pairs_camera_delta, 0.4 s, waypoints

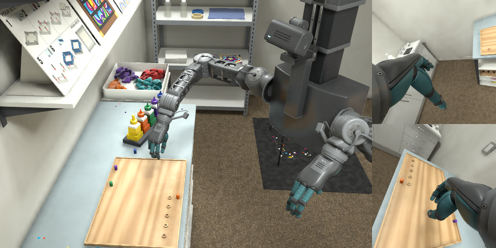R -112 126 1604, -3 84 54, -48 46 -75, 28, tips 15 26 124, 23 69 125, 7 69 125, -10 41 66. L 325 205 1021, 0 84 54, 81 -31 49, 96, tips 15 12 123, 21 -106 124, 4 -106 125, -13 -107 122. Base. Camera 1103, 0 -84 -54

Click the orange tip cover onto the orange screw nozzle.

R: position x=+69 y=+117 z=-88 rotation rx=+0.4 ry=-18.5 rz=-13.3 grip=+1 thumb thumb_x=+0 thumb_y=+0 thumb_z=+0 index index_x=+0 index_y=+0 index_z=+0 middle middle_x=+0 middle_y=+0 middle_z=+0 ring ring_x=+0 ring_y=+0 ring_z=+0 | L: position x=+0 y=+0 z=+0 | base forward=+0 left=+0 turn_left=+0.0
